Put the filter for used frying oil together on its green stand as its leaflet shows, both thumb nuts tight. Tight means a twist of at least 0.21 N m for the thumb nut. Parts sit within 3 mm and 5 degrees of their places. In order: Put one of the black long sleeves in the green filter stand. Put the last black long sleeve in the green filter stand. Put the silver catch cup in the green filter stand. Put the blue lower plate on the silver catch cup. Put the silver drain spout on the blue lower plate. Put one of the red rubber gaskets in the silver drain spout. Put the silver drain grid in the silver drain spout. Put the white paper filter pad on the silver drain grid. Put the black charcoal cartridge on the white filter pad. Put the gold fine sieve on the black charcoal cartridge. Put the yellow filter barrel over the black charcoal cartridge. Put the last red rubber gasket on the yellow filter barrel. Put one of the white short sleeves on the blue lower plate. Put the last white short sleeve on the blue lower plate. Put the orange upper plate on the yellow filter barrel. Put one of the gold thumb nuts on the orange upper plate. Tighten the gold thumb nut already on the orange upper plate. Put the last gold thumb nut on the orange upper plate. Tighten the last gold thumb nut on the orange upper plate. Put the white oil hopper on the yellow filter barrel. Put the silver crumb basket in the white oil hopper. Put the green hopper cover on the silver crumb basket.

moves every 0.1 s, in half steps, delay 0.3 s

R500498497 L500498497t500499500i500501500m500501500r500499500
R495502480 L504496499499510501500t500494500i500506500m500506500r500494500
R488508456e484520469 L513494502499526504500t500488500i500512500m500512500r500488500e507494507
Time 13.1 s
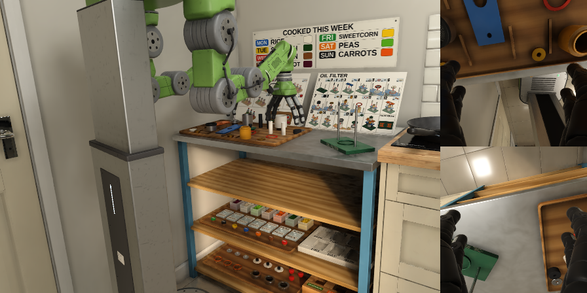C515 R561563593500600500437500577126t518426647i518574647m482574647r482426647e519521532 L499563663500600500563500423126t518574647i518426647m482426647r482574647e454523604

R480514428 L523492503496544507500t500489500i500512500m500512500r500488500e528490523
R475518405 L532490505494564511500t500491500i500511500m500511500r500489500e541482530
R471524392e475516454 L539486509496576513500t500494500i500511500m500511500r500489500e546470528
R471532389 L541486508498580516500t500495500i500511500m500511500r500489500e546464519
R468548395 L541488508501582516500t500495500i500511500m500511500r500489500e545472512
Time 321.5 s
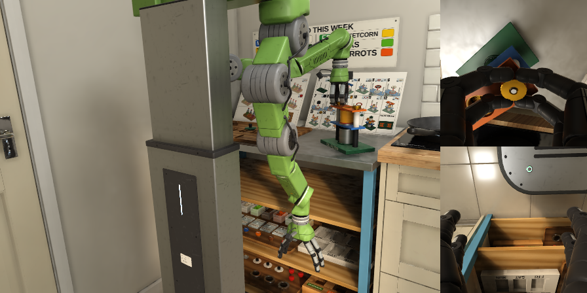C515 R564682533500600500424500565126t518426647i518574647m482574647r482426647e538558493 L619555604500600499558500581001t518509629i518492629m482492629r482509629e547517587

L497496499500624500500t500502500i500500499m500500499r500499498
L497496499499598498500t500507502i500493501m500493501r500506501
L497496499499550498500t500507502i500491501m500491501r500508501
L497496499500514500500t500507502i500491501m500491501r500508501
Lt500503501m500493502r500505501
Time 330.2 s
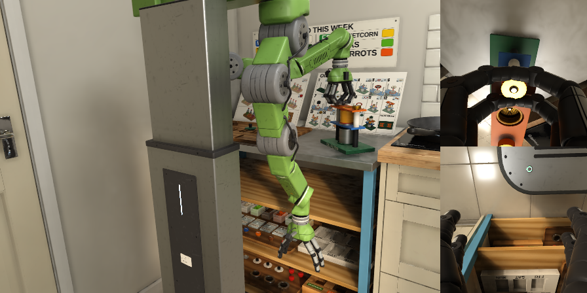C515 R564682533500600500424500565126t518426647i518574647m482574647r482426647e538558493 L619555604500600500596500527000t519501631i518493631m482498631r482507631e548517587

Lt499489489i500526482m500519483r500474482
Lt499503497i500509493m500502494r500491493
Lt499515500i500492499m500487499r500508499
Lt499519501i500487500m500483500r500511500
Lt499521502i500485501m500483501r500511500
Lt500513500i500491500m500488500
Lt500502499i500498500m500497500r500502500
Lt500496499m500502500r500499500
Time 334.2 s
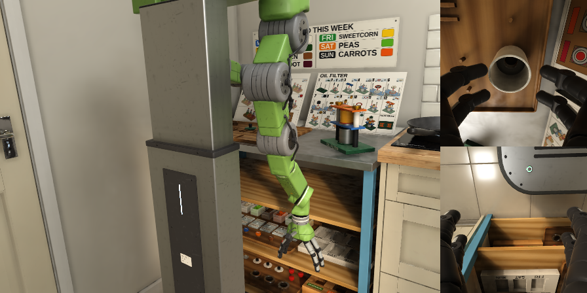C515 R564682533500600500424500565126t518426647i518574647m482574647r482426647e538558493 L574571682500600500566500575060t518538639i518462638m482462639r482538638e523521626

L492532496502498499500
L495532496
L499524498
L498524497
L499514498
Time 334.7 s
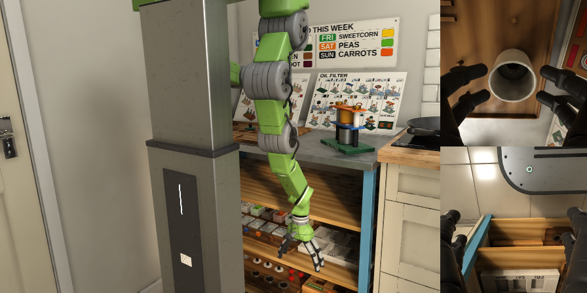C515 R564682533500600500424500565126t518426647i518574647m482574647r482426647e539557494 L573576682500600500565500576060t518538639i518462638m482462639r482538638e522522625

hold
L499498498
Lt500498497i500503496m500503496r500497496
Lt500492492i500509492m500508492r500492492
Lt500490494i500506497m500506497r500494497
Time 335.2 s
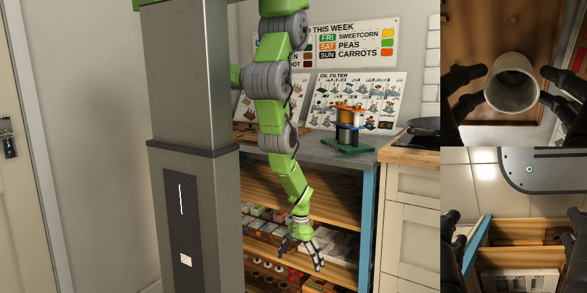C515 R564682533500600500424500565126t518426647i518574647m482574647r482426647e539557494 L573581682500600500565500576060t518538639i518462638m482462639r482538638e521524625

Lt500498501i500503501m500503501r500497501
Lt500498501i500507500m500507500r500493500
Lt500494499i500514496m500514496r500488497
hold
Lt500493498i500510497m500510497
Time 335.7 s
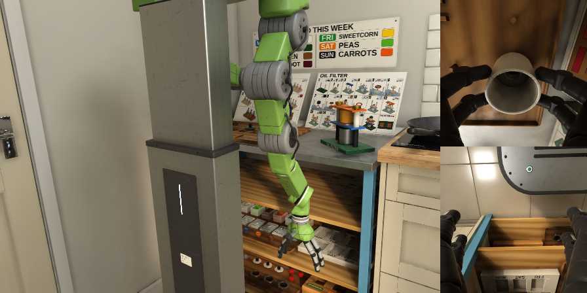C515 R564682533500600500424500565126t518426647i518574647m482574647r482426647e539557494 L573581682500600500565500576048t518532635i518468635m482468635r482531635e521524625

hold
hold
L499476498
L501452494
L510430476
L521422452
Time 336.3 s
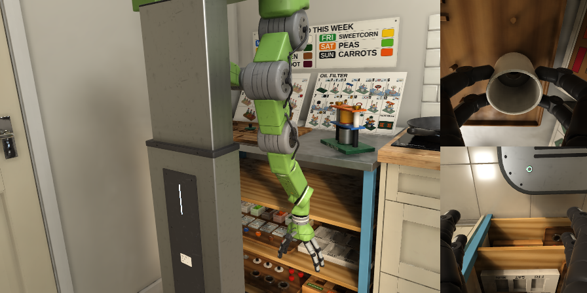C515 R564682533500600500424500565126t518426647i518574647m482574647r482426647e539557494 L573581682500600500565500576044t518531635i518471634m482471634r482530634e521524625

L533426427
L544438408
L550446399
L550446399
L550448399
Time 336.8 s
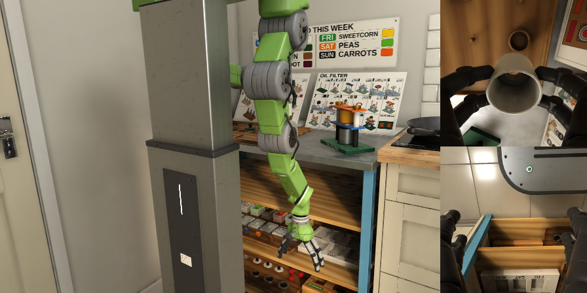C515 R564682533500600500424500565126t518426647i518574647m482574647r482426647e539557494 L579564671501600501565499576044t518531635i518471634m482471634r482530634e524523621

L548448400
L547448398
L547446398
L550446399
L550448399
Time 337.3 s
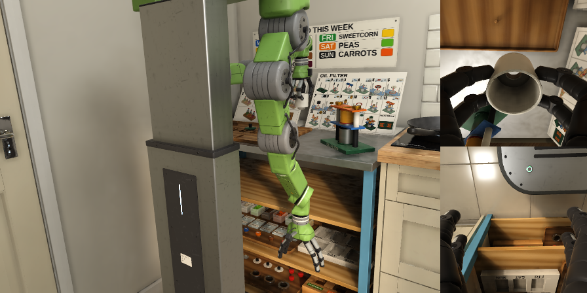C515 R564682533500600500424500565126t518426647i518574647m482574647r482426647e539557494 L592551646501600501565499576044t518531635i518471634m482471634r482530634e530517608

L550454399499500498500
L551462396
Re499500498 L550474394e520434448
L551482393r500490498e523442448
L551490393
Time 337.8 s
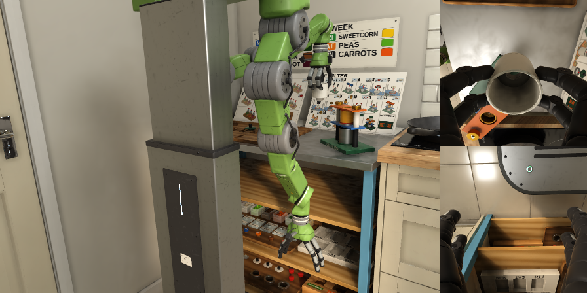C515 R564682533500600500424500565126t518426647i518574647m482574647r482426647e539557494 L604539622501600501565499576044t518531635i518471634m482471634r482530634e537504595

L549500397
L537516422
L521532452
L508528480
hold
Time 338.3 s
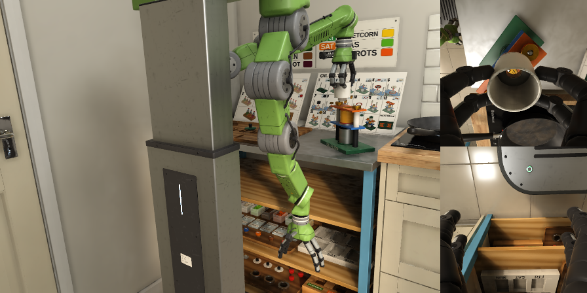C515 R564682533500600500424500565126t518426647i518574647m482574647r482426647e538557494 L620536592500600501565499576044t518531635i518471634m482471634r482530635e545493582

hold
hold
hold
hold
L496498501
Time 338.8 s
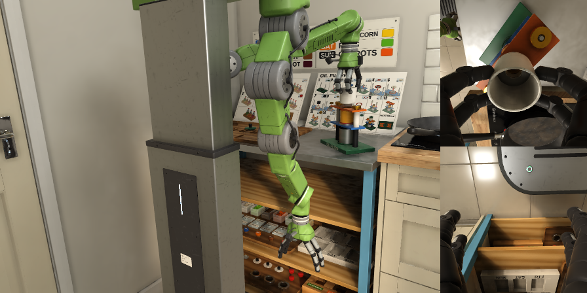C515 R564682533500600500424500565126t518426647i518574647m482574647r482426647e538557494 L622540589501600500565499576044t518531635i518471634m482471634r482530635e547495579

L494498502
hold
hold
hold
L499498498
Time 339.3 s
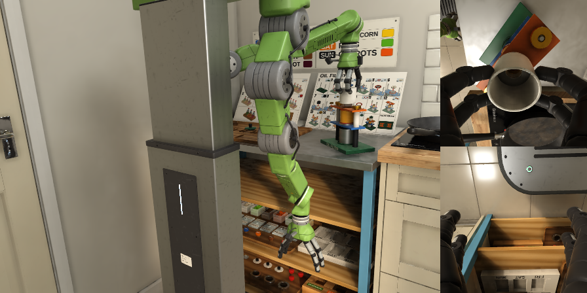C515 R564682533500600500424500565126t518426647i518574647m482574647r482426647e538557494 L622540589501600500565499576044t518531635i518471634m482471634r482530635e546496579

L499500498503500501500
L499504498
L497508499
L496510501
L496510501
L496512501500500500500
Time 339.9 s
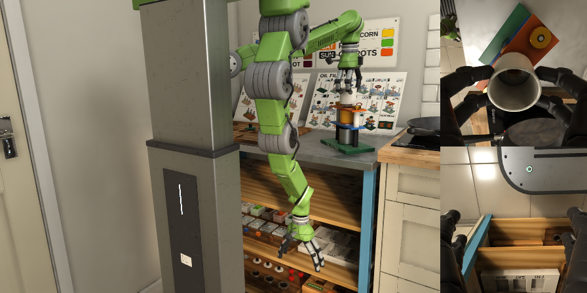C515 R564682533500600500424500565126t518426647i518574647m482574647r482426647e538557494 L622541589501600502565498576044t518531635i518471634m482471634r482530635e547496579

L496514498t500493497i500510497r500491499
L497510499
L497502499
hold
hold
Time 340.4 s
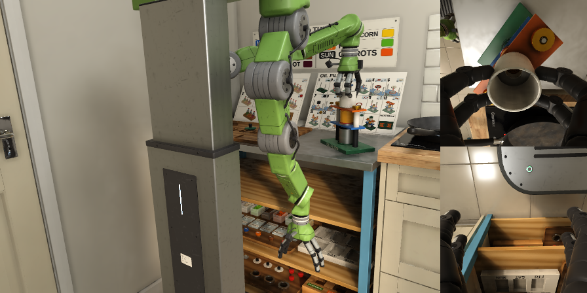C515 R564682533500600500424500565126t518426647i518574647m482574647r482426647e538557494 L622544589500600502565499576044t518531635i518471634m482471634r482530635e547498579

Lt500496498i500505499m500505499r500495499
Lt500500501i500501500m500501500r500499500
Lt500501502i500499502m500499502r500501502
Lt500501502i500499503m500498503r500501503
Lt500502503i500498504m500498504r500502504
Lt500502503i500498504m500498504r500501504
Lr500501503
Lt500502501i500498500m500499500r500501500
L494482499t500503500i500497500m500497499r500502498
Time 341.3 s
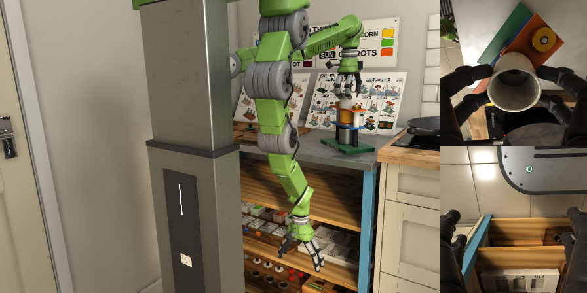C515 R564682533500600500424500565126t518426647i518574647m482574647r482426647e538557494 L622545589500600502565499576048t519533637i518468637m482468637r482533638e547498579

L496452501i500497499m500496499r500503498
L487432516t500502500i500497500r500503499
L469430543500498500500r500503500
L449448571500496500500t500501500i500498500m500498500r500502500
L434472592498494501500m500499500
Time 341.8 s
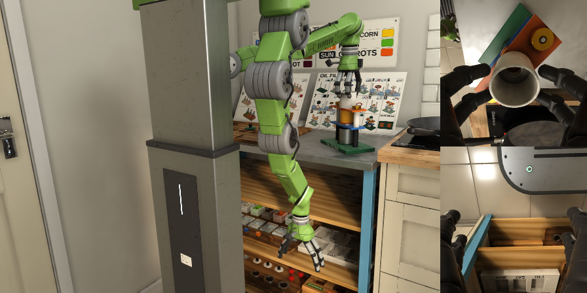C515 R564682533500600500424500565126t518426647i518574647m482574647r482426647e538557494 L622541589500600502565499576056t519536639i518465639m482465639r482535639e547496579

L427492602499492503500t500501499e457518548
Re500500500 L424500606499492503500e459524550
L426502605501494502500
L426498605500494500500
L425500603499494503500
